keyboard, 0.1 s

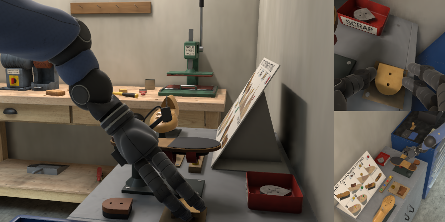R 38 280 597, 66 74 -11, 2 -16 -99, 52, tips 0 -35 177, 15 43 178, -15 35 178. Base. Camera 316, 0 19 98, 100 -1 0

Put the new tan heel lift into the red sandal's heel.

> x16 thumb 0 3 -1 middle 0 -5 -2
